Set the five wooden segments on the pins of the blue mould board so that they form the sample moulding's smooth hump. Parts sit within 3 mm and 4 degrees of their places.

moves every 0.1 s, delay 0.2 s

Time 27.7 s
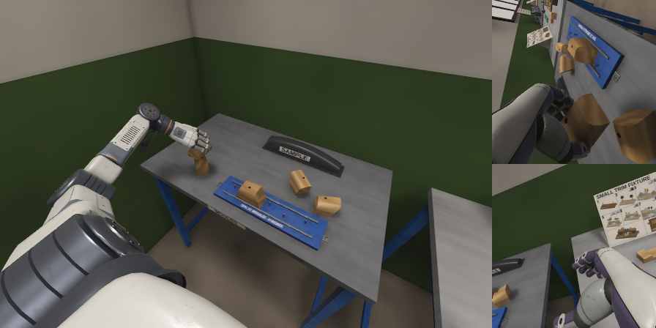C543 R635601257456557569584500554082t515499625i521595626m504595625r488596622l472596606e597592139 L455623410532577555414499551051t515487625i521421625m504422625r487424622l473426609e405592321

L546496476501482500500
L549498474501480500500
L550500473501480500500
L549501472500481499500
L549503471500481499500
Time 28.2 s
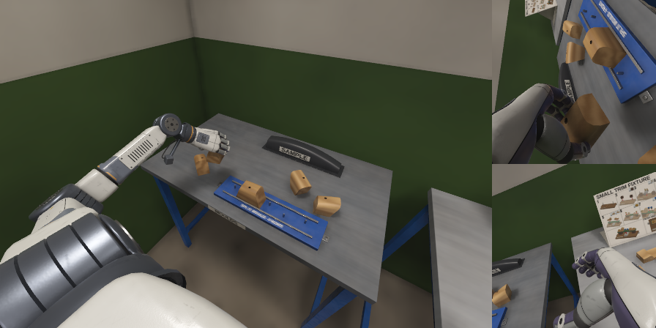C543 R635601257456557569584500554082t515499625i521595626m504595625r488596622l472596606e596592139 L474622401515577563403498525051t515487625i521421625m504422625r487424622l473426609e400595314

L549504471500480499500e523527502
L549504471501480500500e537540501
L547505471501480500500e548546500
L547505471501480500500e554544499
L546506470500480500500e560541497
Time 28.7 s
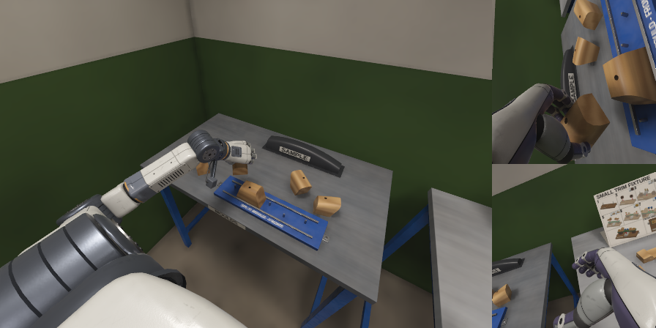C543 R635601257456557569584500554082t515499625i521595626m504595625r488596622l472596606e597592139 L500624385491576564401498489051t515487625i521421625m504422625r487424622l473426609e413609313

L546506470500480500500
L546508469500480500500
L546508468501480500500
L546510467501480501500
L544511467500480501500
